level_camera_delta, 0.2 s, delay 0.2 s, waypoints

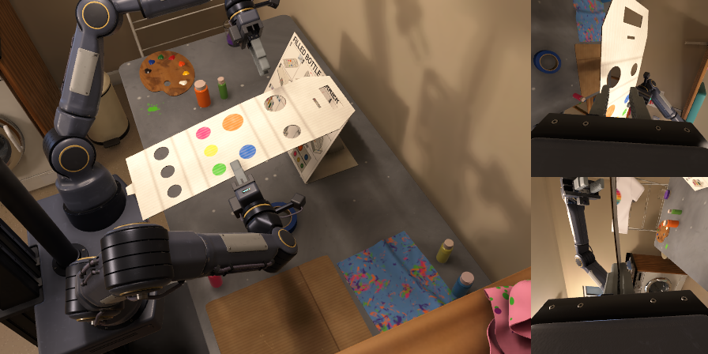R -125 814 642, -37 0 93, 16 98 7, 1. L -59 732 872, 33 58 -75, 17 -82 -55, 32. Base. Camera 1250, -6 80 60, 100 8 0

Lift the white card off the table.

R500487500501500497499 L502521523456504477500 B500500500
